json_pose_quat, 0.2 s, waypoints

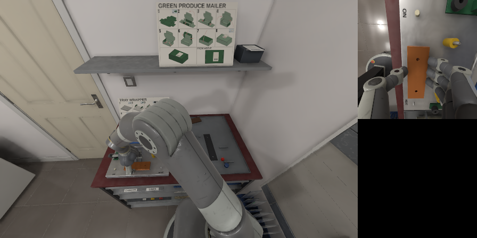R 335 480 81, 4 0 -100, 99 13 4, 44, tips 0 -35 175, 30 33 178, 0 33 178, -30 33 178. Base. Camera 22 166 816, 72 7 -69, 10 -99 0
{"arm": {"position": [0.335, 0.480, 0.081], "rotation": [0.013, 0.659, 0.752, 0.014], "gripper": 0.044, "thumb": [0.000, -0.035, 0.175], "index": [0.030, 0.033, 0.178], "middle": [0.000, 0.033, 0.178], "ring": [-0.030, 0.033, 0.178]}, "base": [0.000, 0.000, 0.000]}

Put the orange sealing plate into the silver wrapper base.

{"arm": {"position": [0.335, 0.480, 0.073], "rotation": [0.011, 0.659, 0.752, 0.015], "gripper": 0.029, "thumb": [0.000, -0.014, 0.169], "index": [0.030, 0.022, 0.176], "middle": [0.000, 0.022, 0.175], "ring": [-0.030, 0.022, 0.176]}, "base": [0.000, 0.000, 0.001]}
